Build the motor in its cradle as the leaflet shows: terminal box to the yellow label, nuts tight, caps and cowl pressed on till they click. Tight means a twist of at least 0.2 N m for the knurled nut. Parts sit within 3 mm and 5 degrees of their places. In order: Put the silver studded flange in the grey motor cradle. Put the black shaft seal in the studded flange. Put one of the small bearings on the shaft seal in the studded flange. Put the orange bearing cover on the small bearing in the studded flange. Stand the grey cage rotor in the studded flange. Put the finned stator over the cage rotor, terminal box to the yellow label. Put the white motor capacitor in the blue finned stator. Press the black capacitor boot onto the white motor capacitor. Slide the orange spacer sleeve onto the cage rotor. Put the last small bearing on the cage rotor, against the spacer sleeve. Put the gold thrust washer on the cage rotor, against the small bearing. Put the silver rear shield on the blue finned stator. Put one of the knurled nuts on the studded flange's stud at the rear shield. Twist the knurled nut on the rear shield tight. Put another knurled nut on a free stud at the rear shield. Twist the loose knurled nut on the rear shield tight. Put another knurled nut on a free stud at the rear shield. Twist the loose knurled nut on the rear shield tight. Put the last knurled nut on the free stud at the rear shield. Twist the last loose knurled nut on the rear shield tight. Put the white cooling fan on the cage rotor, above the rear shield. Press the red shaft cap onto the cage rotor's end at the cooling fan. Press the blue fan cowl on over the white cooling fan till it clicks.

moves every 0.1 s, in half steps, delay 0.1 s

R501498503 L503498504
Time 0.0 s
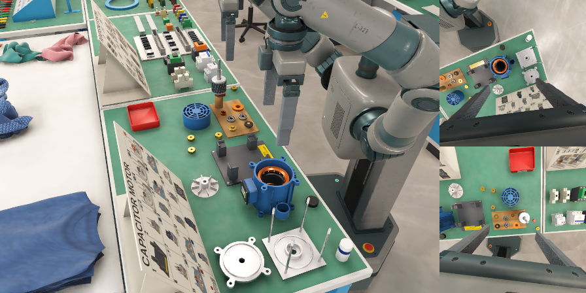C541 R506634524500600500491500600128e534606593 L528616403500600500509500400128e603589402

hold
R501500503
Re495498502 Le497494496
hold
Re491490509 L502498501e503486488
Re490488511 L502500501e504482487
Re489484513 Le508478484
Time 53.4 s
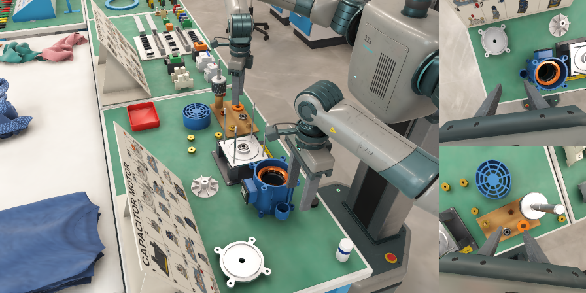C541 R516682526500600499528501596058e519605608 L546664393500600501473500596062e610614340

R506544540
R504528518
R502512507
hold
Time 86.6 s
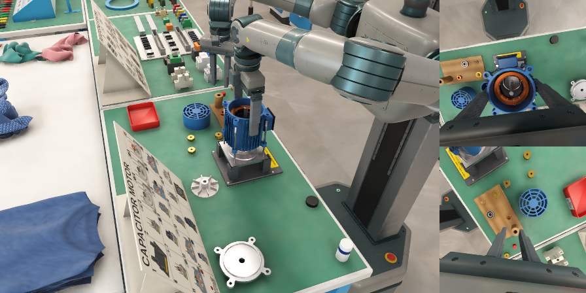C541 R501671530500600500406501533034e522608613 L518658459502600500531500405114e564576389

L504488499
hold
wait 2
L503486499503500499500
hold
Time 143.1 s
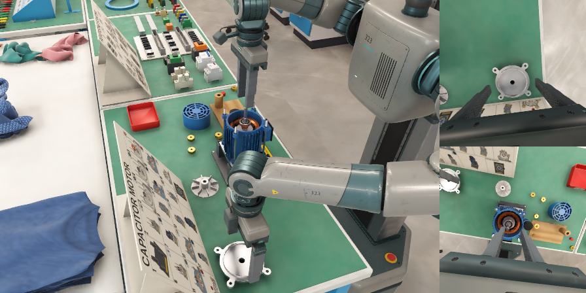C541 R517642465499600500465500594044e509585549 L513688370500600500532500405124e594603348

R478540621501450498500e493544616
R479572626501442498500
R482600618501438498500
R485622602502438501500
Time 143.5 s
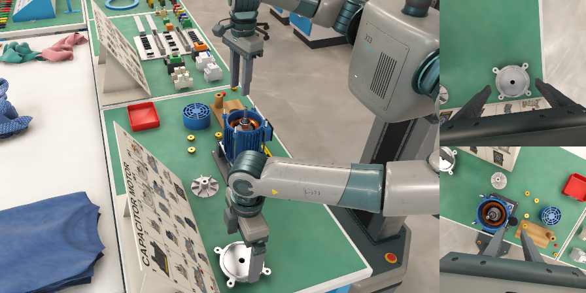C541 R514646482500600499444500583044e508589567 L513688370500600500532500405124e594603348

R487638582502444501500
R492646563502454501500
R494644544e502588545
R497630528500486500500
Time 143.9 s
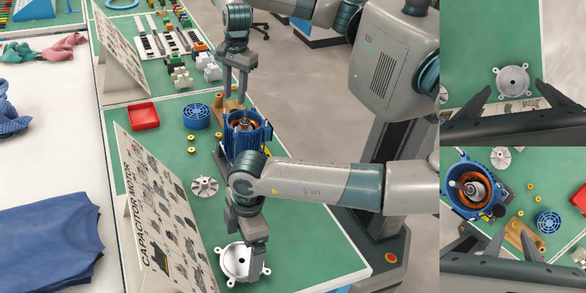C541 R512666496500600500421500561044e508604581 L513688370500600500532500405124e594603348

R499606516
R501576509
R503544505
hold
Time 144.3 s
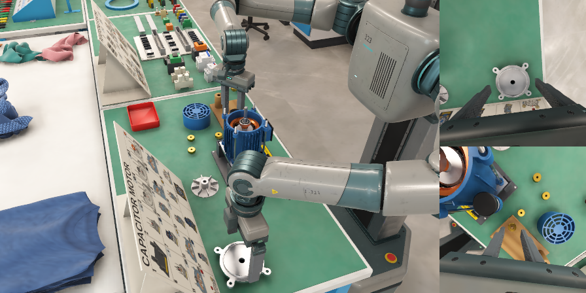C541 R511685500500600500417500556044e508615584 L513688370500600500532500405124e594603348

R502506501
hold
hold
hold
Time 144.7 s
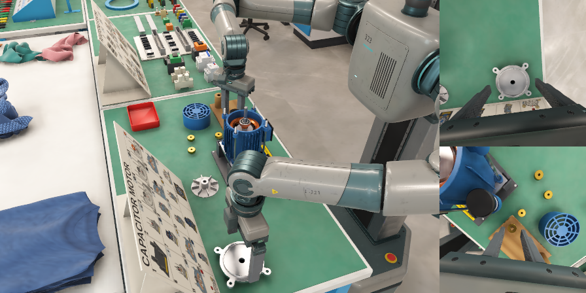C541 R511687500500600500417500556044e508617585 L513688370500600500532500405124e594603348

hold
hold
hold
R503498499
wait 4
R504518501
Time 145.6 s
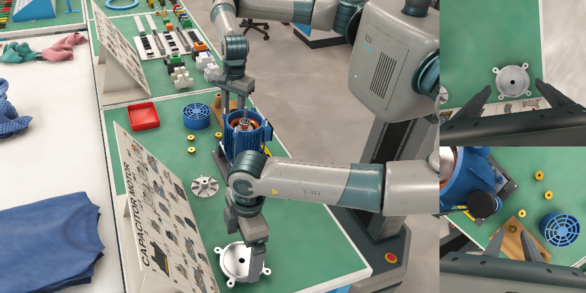C541 R511687499500600500417500556044e508617584 L513688370500600500532500405124e594603348

R504536499
R504546499
R504542501
R502528501
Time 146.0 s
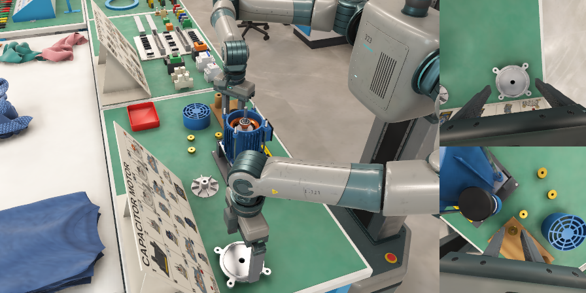C541 R511692499500600500417500556044e508619584 L513688370500600500532500405124e594603348

hold
hold
hold
hold
R501498503500500500482 L501516503
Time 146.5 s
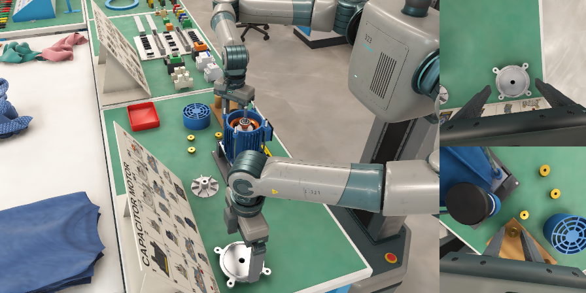C541 R512695499500600500417500556044e508622584 L513688370500600500532500405124e594603348

L503534503
L503546503
R502494501 L502544501
R502478501 L502528501
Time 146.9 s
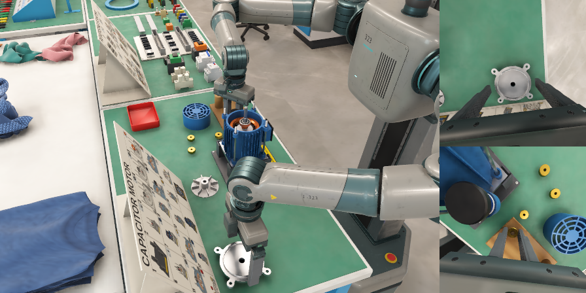C541 R512695499500600500417500556029e508622584 L513693370500600500532500405124e594606348

R502454501
R503416497
R503384491500502500500e497428489
R505356479500512500500
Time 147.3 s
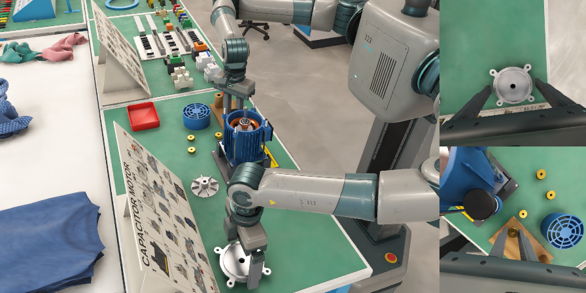C541 R512688499500600500417500556029e508619584 L513696370500600500532500405124e593608348

R508340465500526500500 L502498501
R511338447500542500500
R516342427500554500500
R522356404500562500500
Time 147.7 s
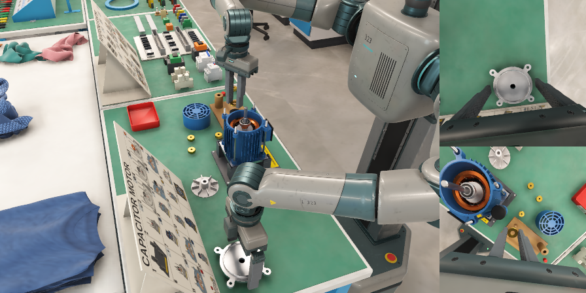C541 R512664493500600500427500568029e508604579 L513696370500600500532500405124e593608348

R524370386500566500500e504404375
R527392374500564500500e509414366
R526412372500556500500e513430365
R523446387500542500500e513454384
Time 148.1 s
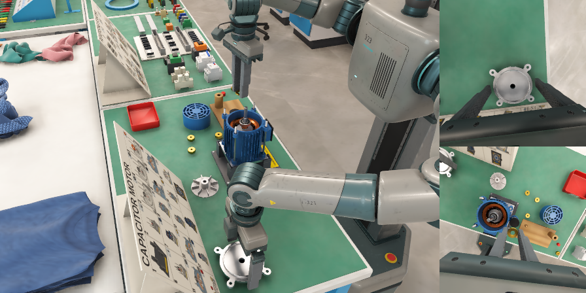C541 R515644475500600500454500589029e508589562 L513696370500600500532500405124e593608348

R520476410498526499500
R513510441497514501500
R507528466
R504530487
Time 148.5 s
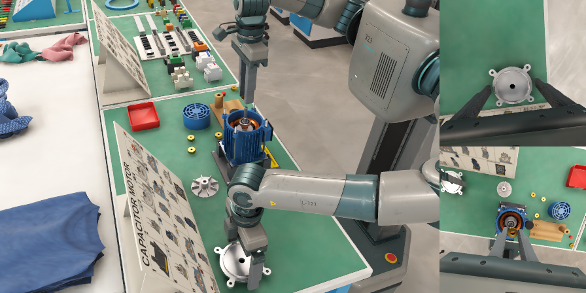C541 R518640461500600501468499595029e509583546 L513697370500600500532500405124e593608348

hold
R502508501
hold
R501500503
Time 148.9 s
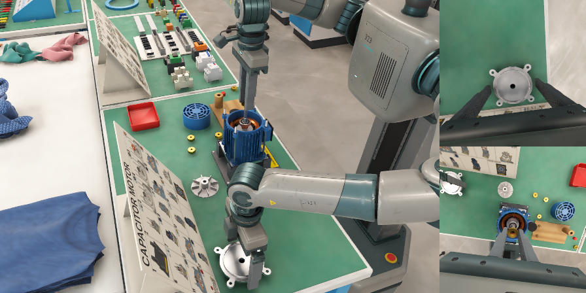C541 R518644460500600500468500595029e509585544 L513696370500600500532500405124e593608348

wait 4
R501498504
hold
hold
hold
R501500503
R499508502
R499514502
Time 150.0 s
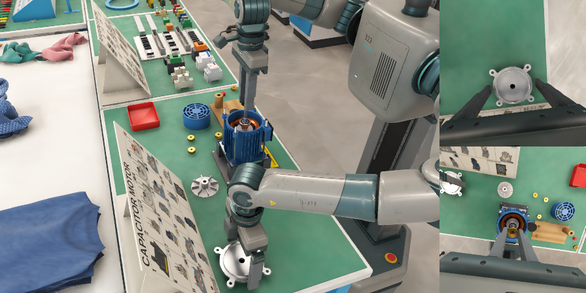C541 R518644460500600500468500595029e509585544 L513696370500600500532500405124e593608348

R501522503
R501528503
R503534503
R501538503
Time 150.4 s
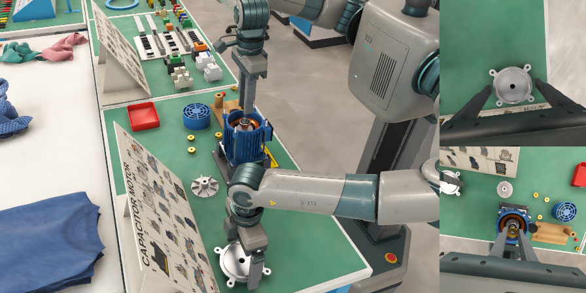C541 R518648460500600500468500595029e508587544 L513696370500600500532500405124e593608348

R501534503
R501528503
hold
hold
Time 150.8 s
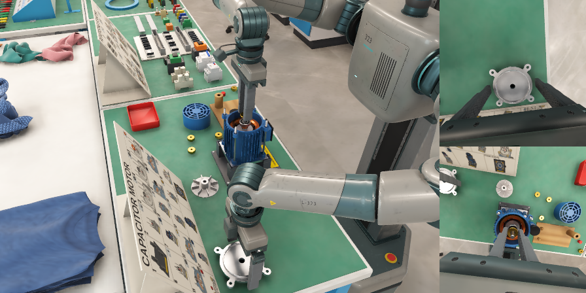C541 R518653460500600500468500595029e507591544 L513696370500600500532500405124e593608348

R501502503
hold
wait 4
R501500503501500498500
R501504503
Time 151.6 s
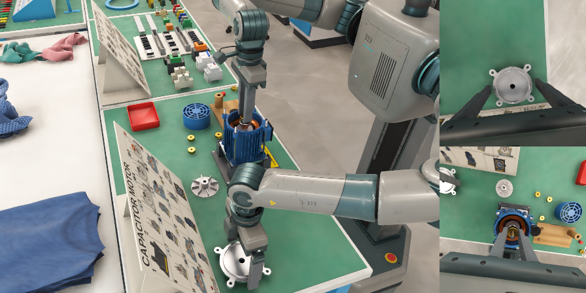C541 R518654460500600500468500595029e507591544 L513696370500600500532500405124e593608348

R503508503
R503510503
R503510503
R501512503
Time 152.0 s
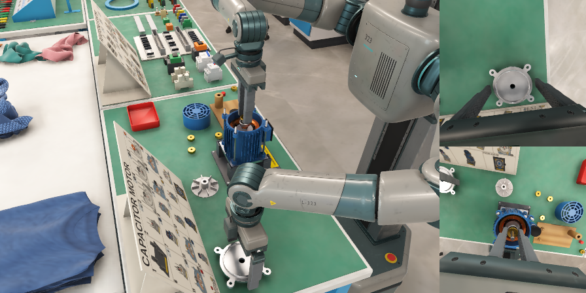C541 R518655460500600500468500595029e507592544 L513696370500600500532500405124e593608348

R501512503
R501512503
R501512503
R501512503
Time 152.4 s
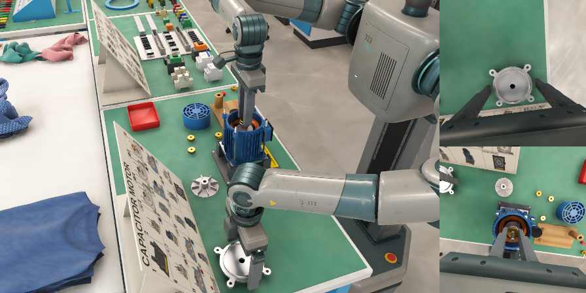C541 R518657460500600500468500595029e507593544 L513696370500600500532500405124e593608348

R501510503
R501498503
hold
hold
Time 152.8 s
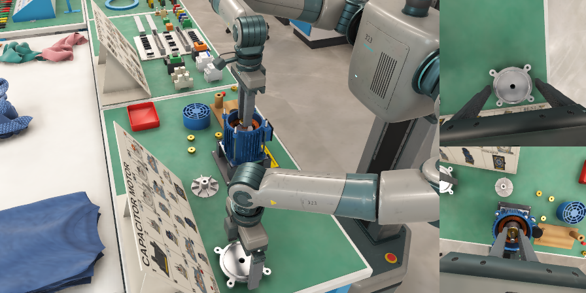C541 R518658460500600500468500595029e507594544 L513696370500600500532500405124e593608348

hold
hold
hold
R501498503500500500515 L501496503500500500460
R503498503500500500513 L501498503500500500460
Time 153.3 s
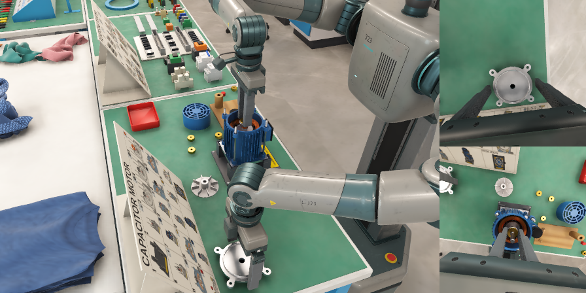C541 R518658460500600500468500595029e507594544 L513696370500600500532500405124e593608348

L501498503500500500460
L501498503500500500490
R501498503 L501498503500500500490
R501496503 L501496503500500500490
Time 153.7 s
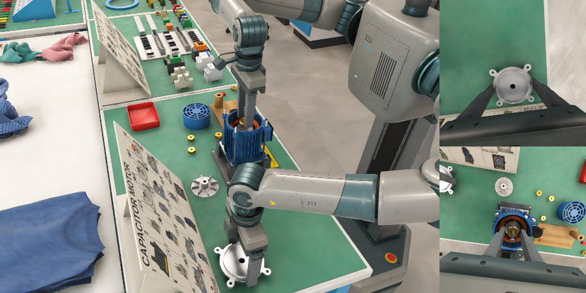C541 R518658460501600500468500595042e507594544 L513696370500600500532500405108e593608348

R501492503
R501478503 L501484503
R501460504 L503464505
R499432508499498502500 L503430522
R497406516499494502500 L505398548
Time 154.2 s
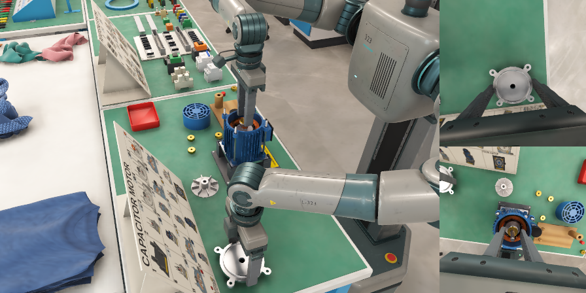C541 R518655460501600500468500595042e507593544 L513695370500600500532500405108e594607348

R490400528500486500500 L507378580e485438518
R484414541500476500500 L506370608e476430528
R476446559500464500500 L507374629e466428537
R466482575500454500500 L509382642e460432544
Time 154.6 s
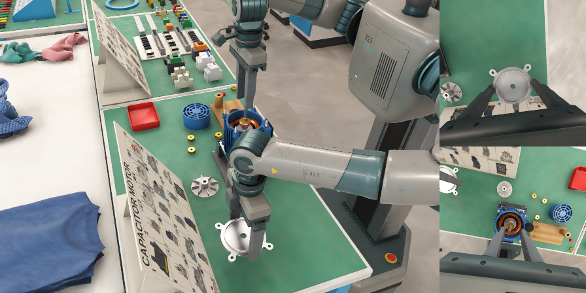C541 R517641463500600500463500593042e508586547 L514679380499600500532500405108e593599350

R458518594500438500500 L511390651e453434552
R451546610500422500500 L511396656e449434559
R445564625500404500500 L512402660e444436568
R442572635500392500500 L512406664e441436575
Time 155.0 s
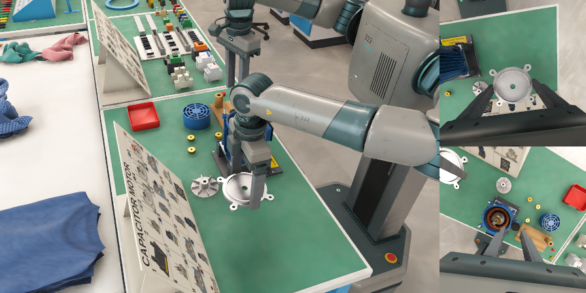C541 R511642476500600500437500577042e507590559 L515662402499600500532500405108e587588357

R441576638500386500500 L512408666e439436583
R441578638500384500500 L514412667500502500500e438436591
R440578636501386503500 L514418667e439438600
R440578636501390503500 L514424667e442442605
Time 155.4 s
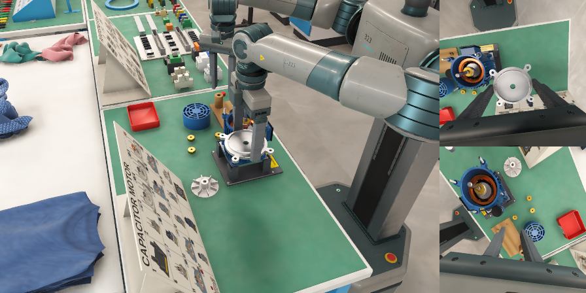C541 R501653496501600499404501529042e508602580 L517647427500600499532500405108e579577369

R442574628501402503500 L512442654e445454602
R448566618502418501500 L510462634e451468591
R459554596502438501500 L509490600e461486567
R470540570502458501500 L507512561e471502543
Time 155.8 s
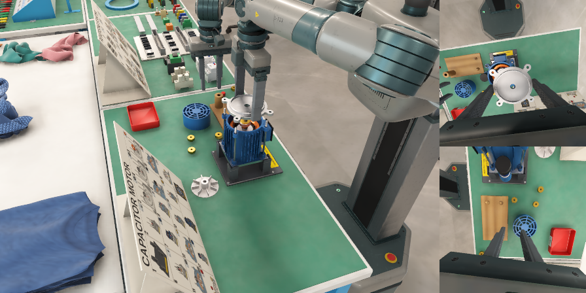C541 R492665517500600499403500475042e513611598 L518638452500600499531499405108e570568385

R482524542499474502500 L505522529
L505518510
hold
hold
